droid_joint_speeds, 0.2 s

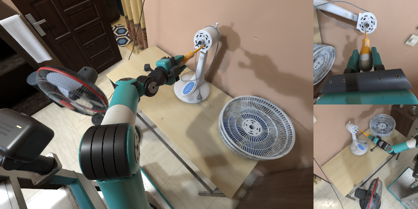R joints -52 22 104 50 -16 89, 718 207 1150, 99 7 -14, 9 48 87, 31. Torso joints 604. Camera 359 -86 1589, 31 41 -86, 74 -67 -6

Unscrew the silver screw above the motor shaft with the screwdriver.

[0.00, -0.04, -0.08, -0.06, 0.06, 1.98, 0.78, 0.000]
